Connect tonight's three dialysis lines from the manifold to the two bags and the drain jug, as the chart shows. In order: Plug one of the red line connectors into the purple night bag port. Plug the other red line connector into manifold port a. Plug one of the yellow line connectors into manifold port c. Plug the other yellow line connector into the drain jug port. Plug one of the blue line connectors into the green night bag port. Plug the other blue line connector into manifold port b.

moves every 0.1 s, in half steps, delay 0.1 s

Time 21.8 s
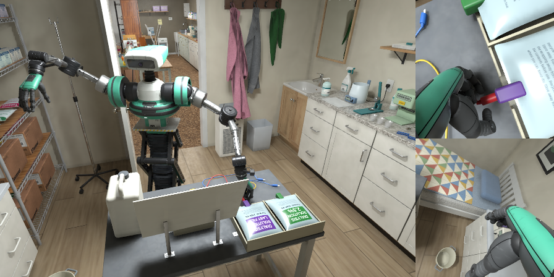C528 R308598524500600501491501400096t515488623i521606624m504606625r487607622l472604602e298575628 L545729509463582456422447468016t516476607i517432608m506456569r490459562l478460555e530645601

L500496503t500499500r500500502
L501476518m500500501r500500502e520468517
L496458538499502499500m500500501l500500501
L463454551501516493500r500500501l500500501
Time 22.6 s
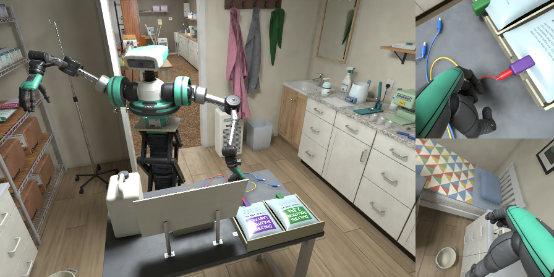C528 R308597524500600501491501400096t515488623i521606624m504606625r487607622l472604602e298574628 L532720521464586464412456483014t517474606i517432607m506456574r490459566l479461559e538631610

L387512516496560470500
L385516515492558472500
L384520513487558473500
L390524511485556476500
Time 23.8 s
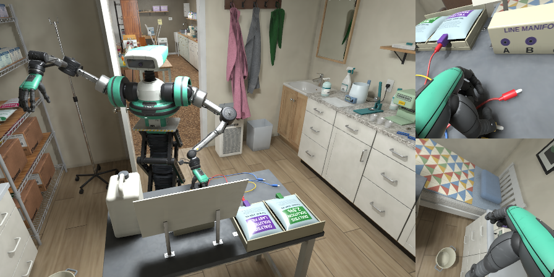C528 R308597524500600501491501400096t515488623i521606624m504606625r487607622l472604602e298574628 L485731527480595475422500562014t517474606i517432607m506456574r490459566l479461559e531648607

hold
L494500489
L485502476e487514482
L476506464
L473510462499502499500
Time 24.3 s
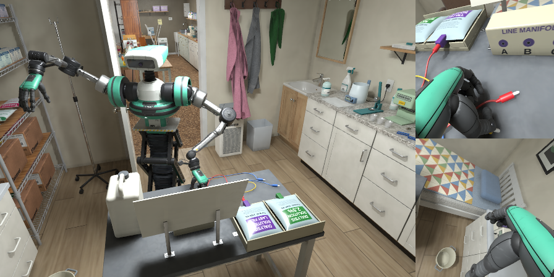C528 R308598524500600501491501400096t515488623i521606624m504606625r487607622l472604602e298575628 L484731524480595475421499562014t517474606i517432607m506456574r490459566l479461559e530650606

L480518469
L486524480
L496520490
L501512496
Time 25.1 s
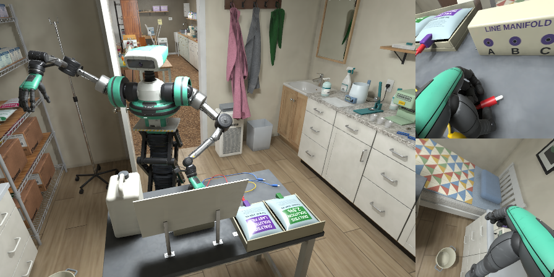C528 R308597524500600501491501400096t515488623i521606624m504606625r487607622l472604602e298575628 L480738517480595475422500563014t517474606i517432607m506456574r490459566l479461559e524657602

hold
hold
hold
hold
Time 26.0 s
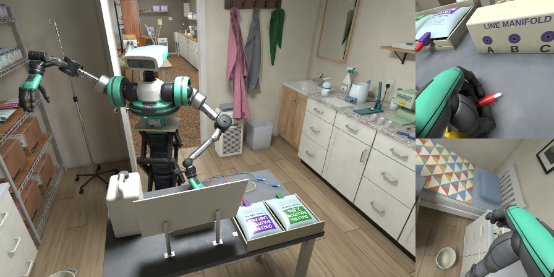C528 R308598524500600501491501400096t515488623i521606624m504606625r487607622l472604602e298575628 L480739517480594474422500563008t518470606i518437608m506456574r490459566l479461559e523658602

Lt500498500i501505500
Lt499497500i500505500
Lt500499500i500501500
Lt500495498i500505497m500500498r500500498l500499498
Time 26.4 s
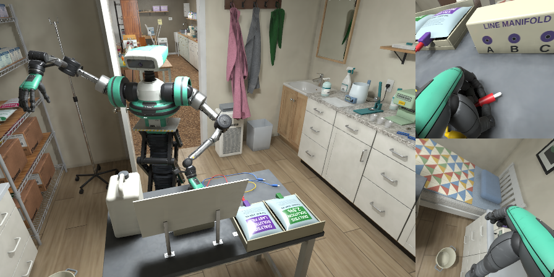C528 R308598524500600501491501400096t515488623i521606624m504606625r487607622l472604602e298575628 L480739517480594474422500562004t518468606i518442608m506456574r490459566l479461559e523658602

Lt501490495i502509494m500500497r500500497
Lt501489495i502510494m500500497l501500497
Lt501489495i502512494m500500497r500500497l501500498
Li502511495m500500497r500500497l501499498
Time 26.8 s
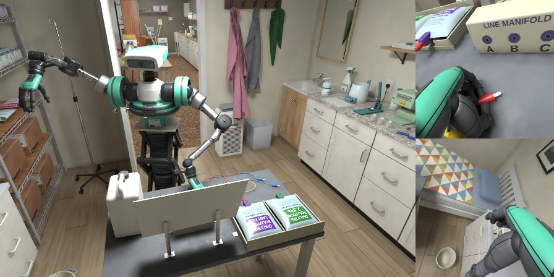C528 R308598524500600501491501400096t515488623i521606624m504606625r487607622l472604602e298575628 L480739517480595474422500562002t518466605i519442606m506456571r490459563l479461557e523658602

L500500503m500500497l500500498
L500494503501498501500m500500497r500500497l500500498
L503474497504490504500
L506456489507480510500t500494497i501509496m500500497r499499497l500499498
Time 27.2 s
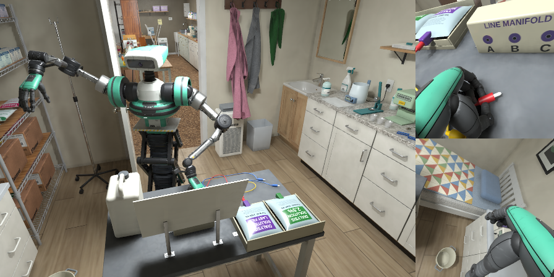C528 R308598524500600501491501400096t515488623i521606624m504606625r487607622l472604602e298575628 L480738517480595475421499561002t518466605i519442607m507456567r491459560l479460554e523658602

L511454483513464518500t500495498i501507497m500500497l500499498
L514462480514452526500t500497499i501506498m500500497r500499498l500499498e493494479
L516472476514446528500t500496498i501507497m500499498r500499498
L517480475511444531500t501494497i502509496m500499498l500499499
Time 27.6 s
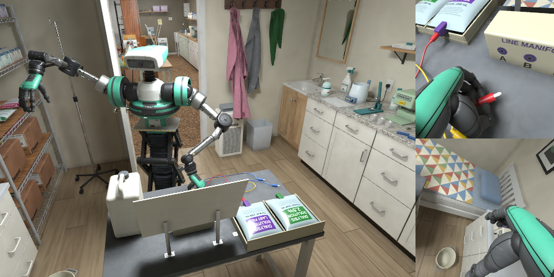C528 R308597524500600501491501400096t515488623i521606624m504606625r487607622l472604602e298575628 L482729514472593475408483536002t518466606i518442608m507456564r490459557l479459552e523656599

L517490477507444533500t501493496i502510494r499499499
L519494479503444531500t501491496i502511494
L516498482498448530500t501490495i502512493r500499500
L513504485496452527500
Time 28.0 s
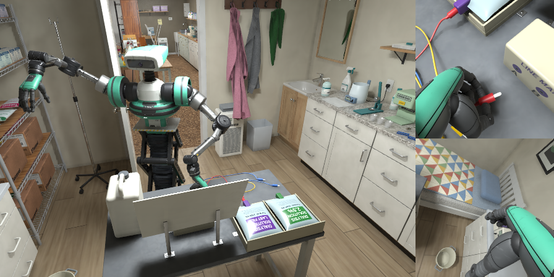C528 R308598524500600501491501400096t515488623i521606624m504606625r487607622l472604602e298575628 L485727509463586465409459497002t518466606i518442608m507455562r490458556l478458551e521658597

L509510489496462521500
L506512492496474516500t501493497i501508495
L504508496497486508500t501497498i500505497
Le501496499
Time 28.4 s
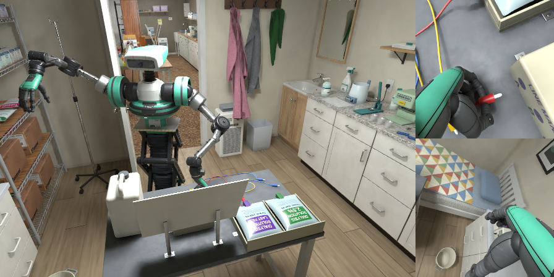C528 R308598524500600501491501400096t515488623i521606624m504606625r487607622l472604602e298575628 L487729506461579453419446477002t517466606i519442608m507455562r490457556l478458551e519661598

Li501506497
hold
hold
hold
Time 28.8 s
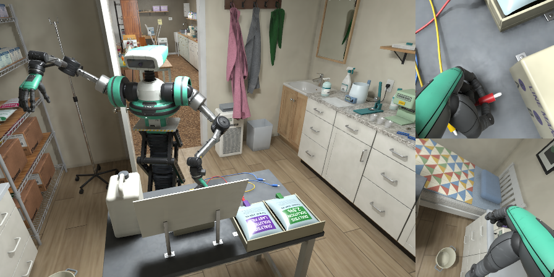C528 R308598524500600501491501400096t515488623i521606624m504606625r487607622l472604602e298574628 L487729506461579452419446476003t518466606i519442608m507455562r490457556l478458551e519660598

hold
hold
hold
hold
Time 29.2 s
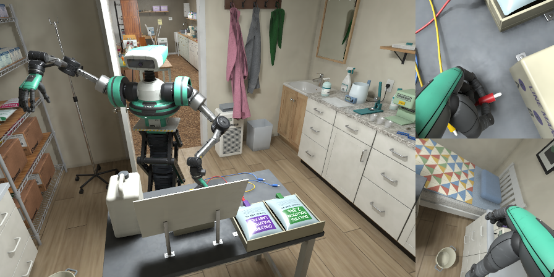C528 R308598524500600501491501400096t515488623i521606624m504606625r487607622l472604602e298574628 L487729506461579452419446476003t518466606i519441608m507455562r490457556l478458551e519660598

hold
hold
hold
hold
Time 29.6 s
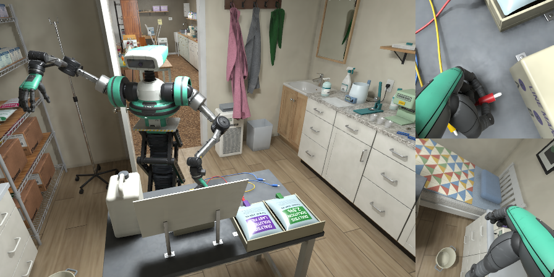C528 R308598524500600501491501400096t515488623i521606624m504606625r487607622l472604602e298574628 L487729506461579452419446476003t518466606i519441608m507455562r490457556l478458551e519660598

hold
hold
hold
hold
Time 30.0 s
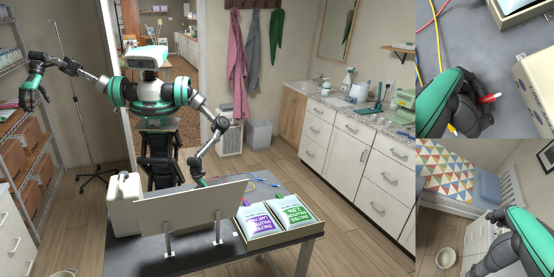C528 R308598524500600501491501400096t515488623i521606624m504606625r487607622l472604602e298574628 L487729506461579452419446476003t518466606i519441608m507455562r490457556l478458551e519660598

hold
hold
hold
hold
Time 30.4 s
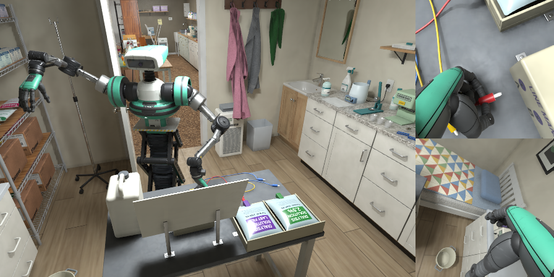C528 R308598524500600501491501400096t515488623i521606624m504606625r487607622l472604602e298574628 L487729506461579452419446476003t518466606i519441608m507455562r490457556l478458551e519660598

hold
hold
hold
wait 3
L501500490503498500500
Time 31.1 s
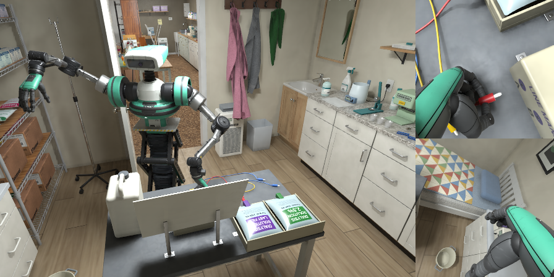C528 R308598524500600501491501400096t515488623i521606624m504606625r487607622l472604602e298574628 L487729506461579452419446476003t518466606i519441608m507455562r490457556l478458551e519660598

L503500480503496500500
L504500470504494501500
L506500466504494501500
L506498469
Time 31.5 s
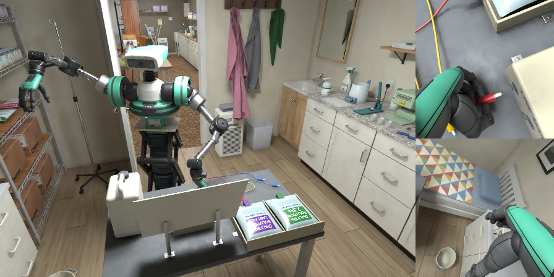C528 R308598524500600501491501400096t515488623i521606624m504606625r487607622l472604602e298574628 L488729501462580453420446473003t518466606i519441608m507455562r490457556l478458551e517661595

L506498477
L504500484
L504500487
L503498492
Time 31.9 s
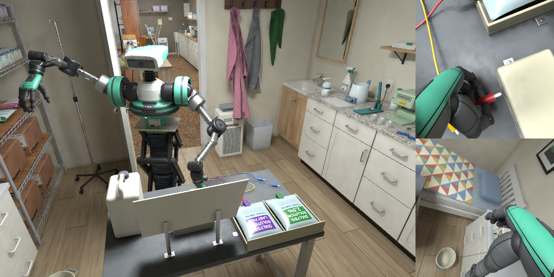C528 R308598524500600501491501400096t515488623i521606624m504606625r487607622l472604602e298574628 L489729497462580454421446472003t518466606i519441608m507455562r490457556l478458551e513662591

L501498493
L501500493
hold
L503498497t501497499i501508496
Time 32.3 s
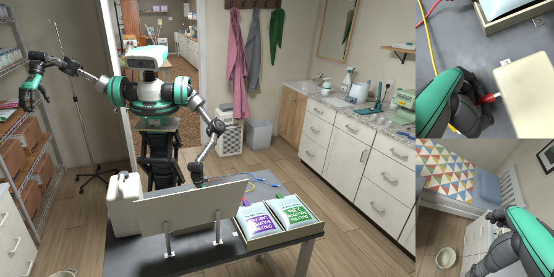C528 R308598524500600501491501400096t515488623i521606624m504606625r487607622l472604602e298574628 L489729495462580453421446472003t518466606i519442608m507455562r490457556l478458551e512662590

Li501507496
hold
Lt501496498i502508495
Lt501494498i502509495
